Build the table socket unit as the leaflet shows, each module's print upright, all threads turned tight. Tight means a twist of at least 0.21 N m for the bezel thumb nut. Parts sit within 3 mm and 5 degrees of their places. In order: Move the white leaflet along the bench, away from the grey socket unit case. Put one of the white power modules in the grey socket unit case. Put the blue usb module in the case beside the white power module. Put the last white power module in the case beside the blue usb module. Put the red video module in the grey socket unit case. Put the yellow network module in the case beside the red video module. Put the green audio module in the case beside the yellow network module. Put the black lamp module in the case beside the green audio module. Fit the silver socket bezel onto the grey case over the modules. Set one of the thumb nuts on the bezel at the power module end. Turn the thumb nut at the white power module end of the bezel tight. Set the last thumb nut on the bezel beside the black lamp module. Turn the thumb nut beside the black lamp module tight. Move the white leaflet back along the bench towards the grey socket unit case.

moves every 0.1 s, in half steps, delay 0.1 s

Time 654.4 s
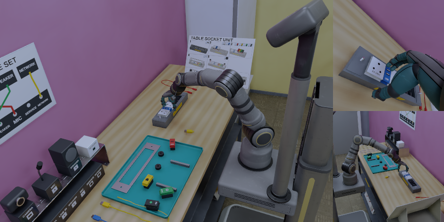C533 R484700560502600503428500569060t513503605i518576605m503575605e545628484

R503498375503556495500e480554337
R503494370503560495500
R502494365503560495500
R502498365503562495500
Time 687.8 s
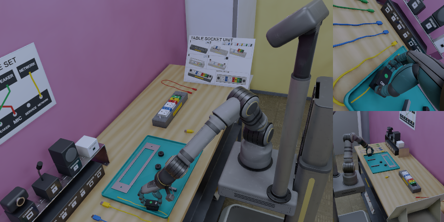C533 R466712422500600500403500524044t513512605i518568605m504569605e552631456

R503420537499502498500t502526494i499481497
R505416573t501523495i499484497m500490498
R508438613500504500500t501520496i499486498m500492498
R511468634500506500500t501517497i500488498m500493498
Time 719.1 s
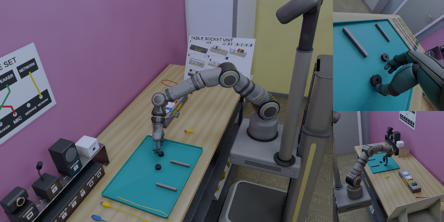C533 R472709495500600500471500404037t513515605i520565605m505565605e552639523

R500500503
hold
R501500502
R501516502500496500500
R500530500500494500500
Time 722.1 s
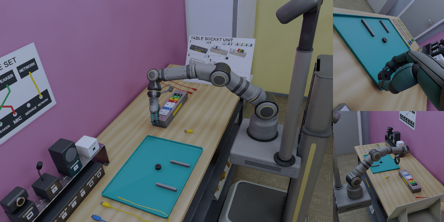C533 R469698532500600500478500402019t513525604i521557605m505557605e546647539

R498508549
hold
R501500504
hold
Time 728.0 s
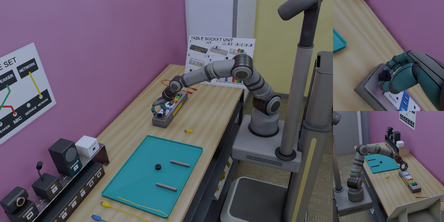C533 R472705554501600500404501529023t512523604i521558605m505559605e567631526

R500494503500386503500t500494500i500505500m500504500
R498494501498382501500m500502500
R497496503498382501500i499502500e444550561
R498498504497382500500t501499500i499499500
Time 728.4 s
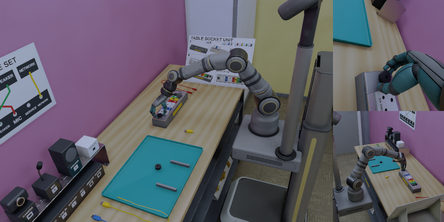C533 R472705554501600501405501470030t512519604i521562605m505562605e564632542

R500500503497380500500
R501500504497388500500i500499500
R504502505499426498500
R503502503500466500500
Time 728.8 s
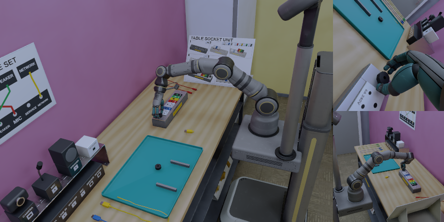C533 R471704554500600501453500412033t513517604i520562605m505562605e551647552

hold
hold
hold
hold
R507498486
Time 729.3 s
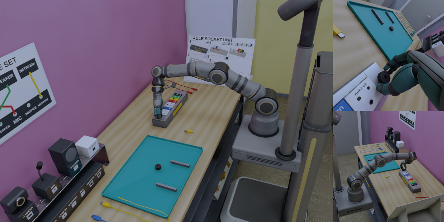C533 R471705555500600500475500403033t513517604i520562605m505562605e548652553

R512498471
R513496463
R507498465
R497498466499500498500
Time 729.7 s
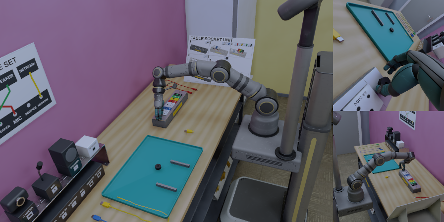C533 R473705552500600500474500403035t512514605i520562605m505562605e550648551

R487498469t500507500
R475498477t498509499
R470500489t495509499
R467500504t492508499
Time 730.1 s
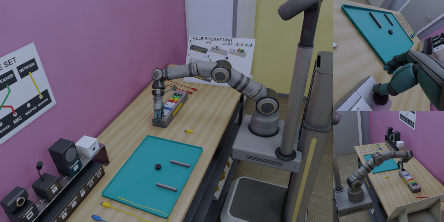C533 R472704546501600500474500403036t519513605i520562605m505562605e549648549

R472500516t490504499
R481500527t494500500
R492500531t497497500
R505500530t501495501
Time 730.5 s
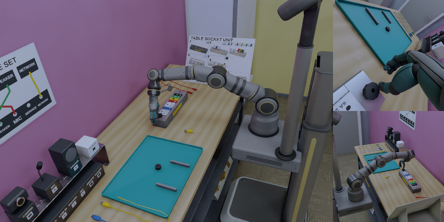C533 R467705547501600500474500403027t511522604i520562605m505562605e545656551

R515500527t503495501
R524498522t504494501
R530498514t505494501
R531498500t507495501
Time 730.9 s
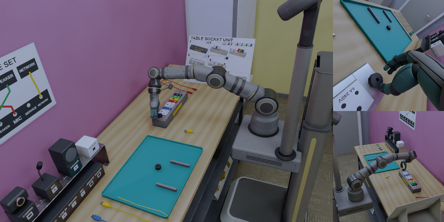C533 R468705552500600500475500403030t508519604i520562605m505562605e545656553

R530498485
R520498475t506501500
R512498468t505503500
R498500467t504506500
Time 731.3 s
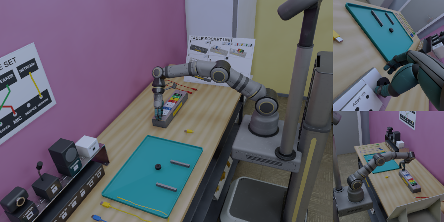C533 R473705551500600500474500403039t513511605i520562605m505562605e550648552

R487498469t502507500
R476500478t499508499
R471498488t496508499
R470500502t494507499
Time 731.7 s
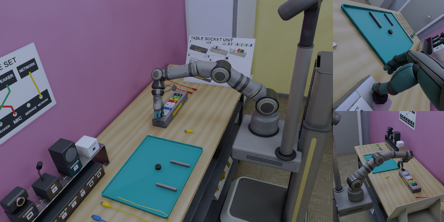C533 R472705546500600500474500403037t519512605i520562605m505562605e549649550

R473500515t493503500
R482500526t493500500
R493500532t494497500
R504500533t496495501
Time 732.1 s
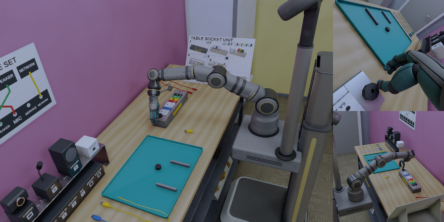C533 R466704547500600500474500403026t514523604i520562605m505562605e545656551

R515500530t498492501
R524500522t500492501
R530500511t502491501
R531498500t504493501e521456485
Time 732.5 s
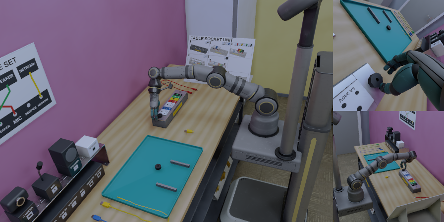C533 R467705552500600500475500403028t508521604i520562605m505562605e546656554

R528498487t506496501
R520498475t507500501
R511500470t506502500
R497498469t505505500
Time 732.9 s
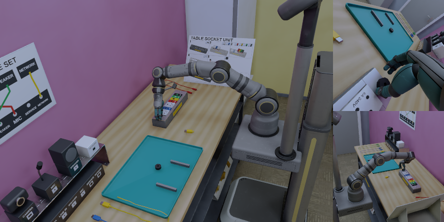C533 R472705551500600500474500403039t510510605i520562605m505562605e549648551

R485498470t503508500
R476498478t500510499
R471498488t497511499
R469500500t494509499
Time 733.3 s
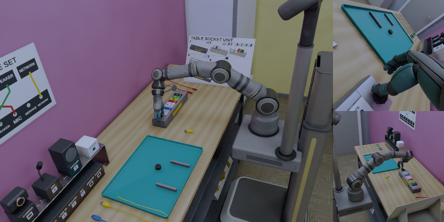C533 R471705546501600500474500403038t521511605i520562605m505562605e549648549

R470500515t490506499
R480500525t491501500
R492500531t493498500
R506500532t495496501
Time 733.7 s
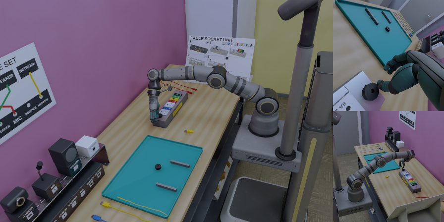C533 R467704546501600500474500403026t515523603i520562605m505562605e545656551

R516500531t498494501
R526498528t500493501
R531498527t503492501
R526498518t505492501
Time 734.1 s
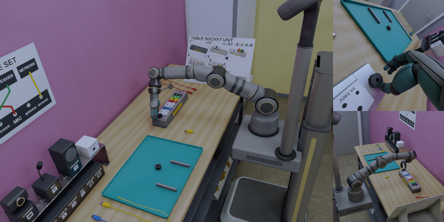C533 R468705552500600500475500403028t507521604i520562605m505562605e545655553

Rt505496501
Rt503500500
hold
Rt501502500
R502500499
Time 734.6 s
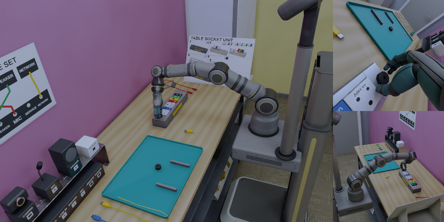C533 R471705555500600500474500403035t512515605i520562605m505562605e548652553

R508500488t500501500
R512502474
R513500466
R507500465
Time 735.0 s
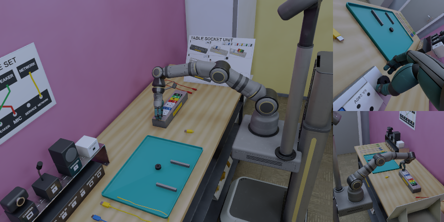C533 R473705552500600500474500403036t512514605i520562605m505562605e549650552

R497498466t501505500
R485498470t500508500
R476498478t498509499
R470500489t495509499
